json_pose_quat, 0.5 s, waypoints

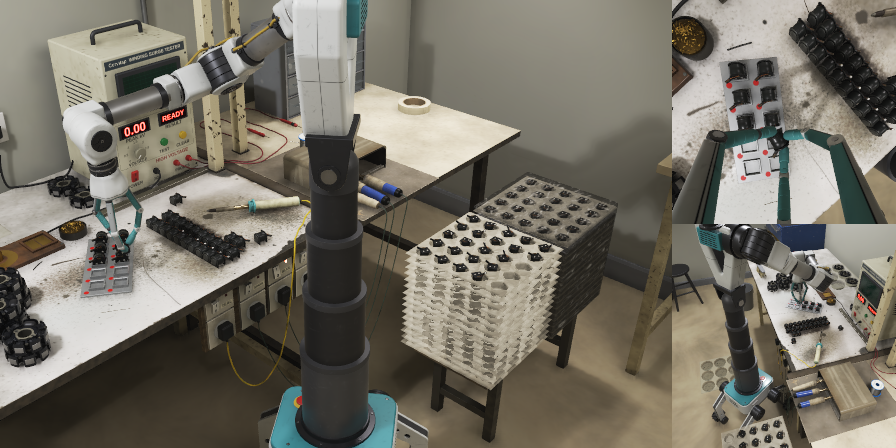R 501 -63 833, -4 -14 -99, -96 29 0, 17, tips 0 -19 199, 5 3 199, -16 10 199. Base. Camera -202 1388 1785, 12 -85 -51, -99 -14 0
{"arm": {"position": [0.501, -0.063, 0.833], "rotation": [0.059, 0.594, -0.801, 0.044], "gripper": 0.017, "thumb": [0.000, -0.019, 0.199], "index": [0.005, 0.003, 0.199], "middle": [-0.016, 0.010, 0.199]}, "base": [0.000, 0.000, 0.000]}

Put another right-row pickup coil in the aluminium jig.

{"arm": {"position": [0.545, -0.020, 0.811], "rotation": [0.068, 0.406, -0.910, 0.057], "gripper": 0.002, "thumb": [0.000, -0.010, 0.196], "index": [-0.004, -0.002, 0.194], "middle": [-0.005, -0.001, 0.194]}}
